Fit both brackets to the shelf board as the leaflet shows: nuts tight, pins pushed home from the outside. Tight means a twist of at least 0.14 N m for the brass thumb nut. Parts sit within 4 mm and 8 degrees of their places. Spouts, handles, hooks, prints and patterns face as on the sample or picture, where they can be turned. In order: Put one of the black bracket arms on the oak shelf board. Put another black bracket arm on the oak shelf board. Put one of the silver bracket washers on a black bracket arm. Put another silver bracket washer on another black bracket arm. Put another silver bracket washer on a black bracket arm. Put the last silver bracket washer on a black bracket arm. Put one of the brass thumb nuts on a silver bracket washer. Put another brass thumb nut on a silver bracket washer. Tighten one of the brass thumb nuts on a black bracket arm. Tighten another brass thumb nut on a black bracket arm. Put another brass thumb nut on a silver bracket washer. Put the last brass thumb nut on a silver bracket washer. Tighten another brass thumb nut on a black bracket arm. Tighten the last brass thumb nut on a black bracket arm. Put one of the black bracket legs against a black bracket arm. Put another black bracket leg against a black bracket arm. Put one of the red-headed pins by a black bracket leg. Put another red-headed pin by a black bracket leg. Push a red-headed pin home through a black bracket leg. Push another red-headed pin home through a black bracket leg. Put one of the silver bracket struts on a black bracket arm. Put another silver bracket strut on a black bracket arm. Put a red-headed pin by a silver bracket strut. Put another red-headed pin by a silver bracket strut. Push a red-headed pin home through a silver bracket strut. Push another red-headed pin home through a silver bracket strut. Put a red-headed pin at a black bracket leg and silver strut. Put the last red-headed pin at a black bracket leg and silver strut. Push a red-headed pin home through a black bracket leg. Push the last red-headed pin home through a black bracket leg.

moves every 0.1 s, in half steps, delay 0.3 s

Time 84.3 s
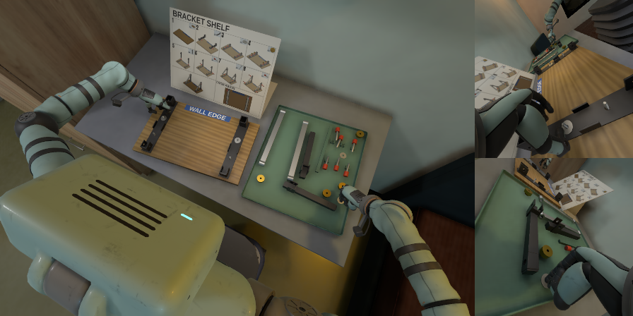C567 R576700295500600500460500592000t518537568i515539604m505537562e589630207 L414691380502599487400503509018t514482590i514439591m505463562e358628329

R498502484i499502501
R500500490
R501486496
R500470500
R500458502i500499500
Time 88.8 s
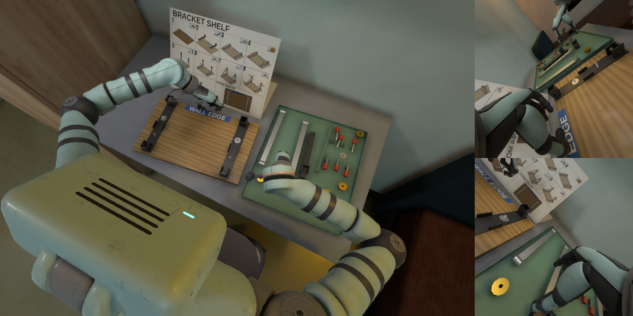C567 R522681318500600500536500593051t513496605i513584605m505537562e575649255 L464683377500600494401501510021t514484590i514437591m505463562e381632344

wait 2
B500498500
B500492500
L503496496 B500481500
B500470501
B501459501
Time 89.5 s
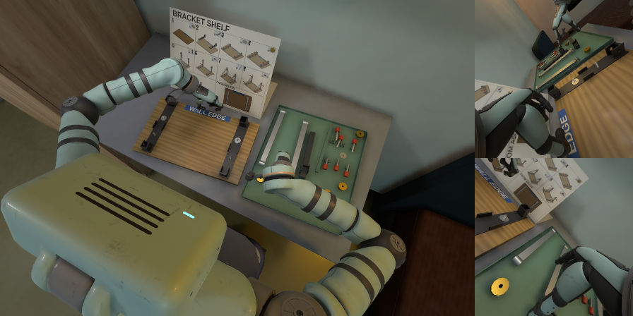C567 R522681318500600499536500593060t513489603i513587604m505537562e575649255 L464683377500600494401501510021t514484590i514437591m505463562e381632344

B501451501
B501444501
B501439501
B501436501
B501435502
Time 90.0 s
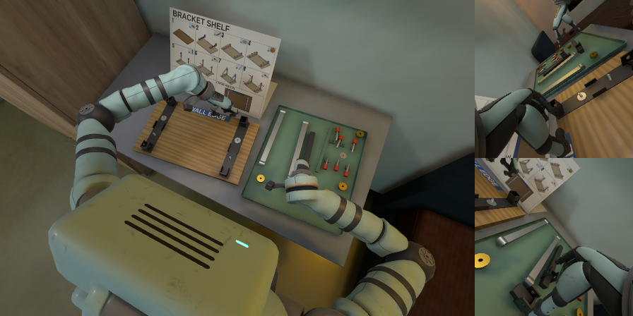C567 R538681310500600500536500593060t513489603i513587604m505537562e591649246 L480683369500600494400501510021t514484590i514437591m505463562e397632336

B501435502
B501438501
B500443501
B500450501
B501458501
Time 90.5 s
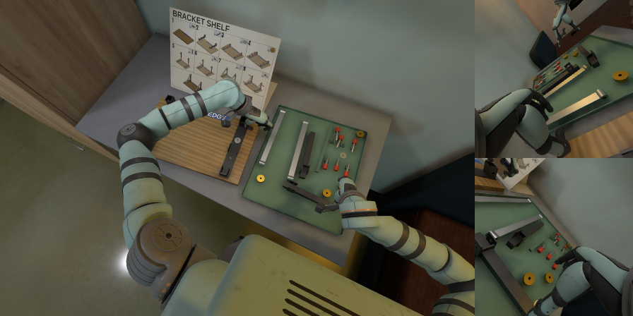C567 R569681295500600500536500593060t513489603i513587604m505537562e622649232 L510683353500600494400501509021t514484590i514437591m505463562e427632319

B501468500
B500479500
B500490500
hold
hold
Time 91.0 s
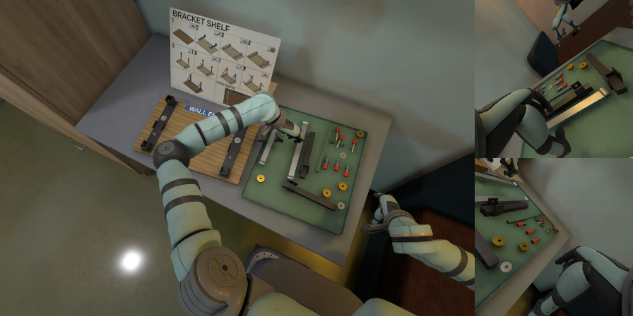C567 R592681283500600500535500594060t513489603i513587604m505537562e645649221 L533682342500600494400500509021t514484590i514437591m505463562e450632308

hold
hold
hold
R492504501500504500500t500504501i500496501 L529500494502500500500
R476512509500510500500t500508501i500491498 L556508492
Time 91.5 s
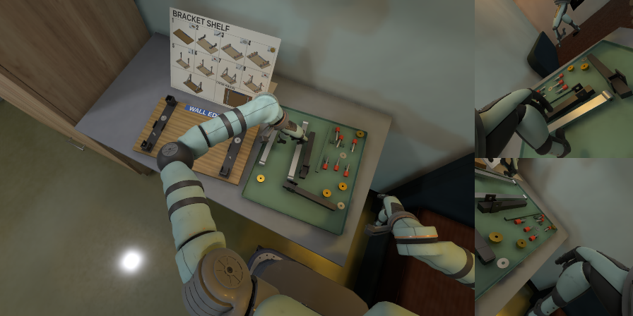C567 R593681283500600499535500594060t513489603i513587604m505537562e647649220 L534683341501600494400501509021t514484590i514437591m505463562e452632307

R463518515502516500500t500511497i500488492 L574512491504502501500
R457522518502518500500t500513491i500490489 L586514493
R457524518500518500500t500512487i500491488 L595514490504500499500
R457522516500518500500t500510489i501491493 L595512488504500499500
R462520512502516500500t500507496i500497499 L595514488506502501500
